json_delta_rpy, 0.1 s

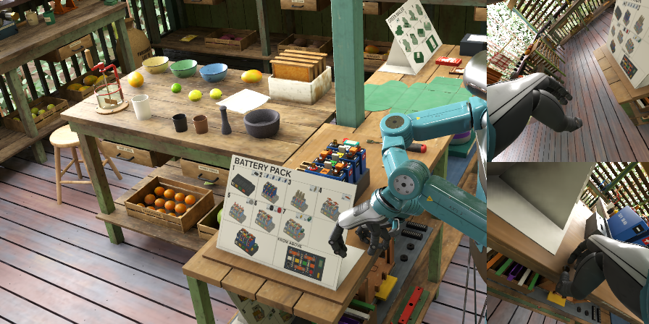R 431 27 867, 1 0 -100, 88 -48 1, 12, tips 17 28 106, 18 66 107, 6 43 74. L 449 431 1195, 0 0 -100, -100 -1 0, 43, tips 15 -18 125, 21 -76 126, 5 -76 126. Base. Camera 372 1424 2036, 25 -82 -51, -97 -22 -12

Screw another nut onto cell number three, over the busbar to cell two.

{"right": {"grip": 0.07, "thumb": {"thumb_x": 0.1, "thumb_y": 4.9, "thumb_z": 0.3}, "index": {"index_x": 0.6, "index_y": -3.5, "index_z": 0.2}}}
